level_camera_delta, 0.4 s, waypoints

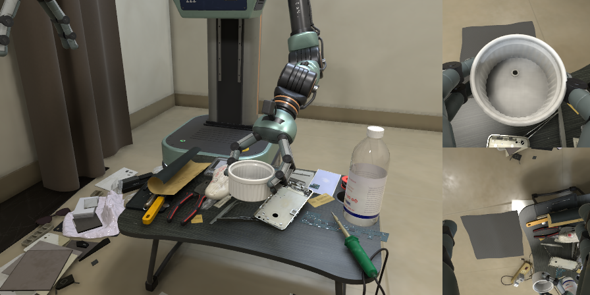R -363 71 702, -2 100 -1, 47 2 88, 126, tips 0 -75 146, 12 74 146, -12 74 147. L 60 305 585, -44 64 -63, -82 0 57, 80, tips 0 51 145, 12 -46 147, -12 -46 147. Camera 727, 0 38 92, 100 0 0

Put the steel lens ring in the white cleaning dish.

R500500500t500500500i500500501m500499500 L585540486500466499485t500480499i500518499m500517499
